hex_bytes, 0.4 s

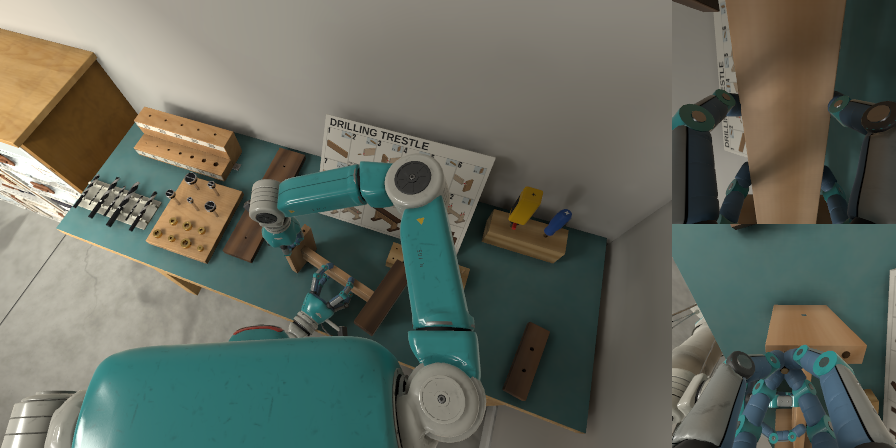R -174 864 368, 0 100 0, 99 0 16, 1, tips 0 -7 123, 8 0 122, 0 8 123, -7 0 122. L -51 952 310, 61 -1 79, 56 71 -42, 78, tips 0 48 122, 44 0 123, 0 -43 122, -49 0 122. Base. Camera 1025, -6 90 44, 100 7 0

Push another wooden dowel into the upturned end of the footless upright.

8028077F8800800800EF58006C68B898C7DA91480D9CE9586577DA92B80080080080080080080E800800800800800800800800800800800800800800800
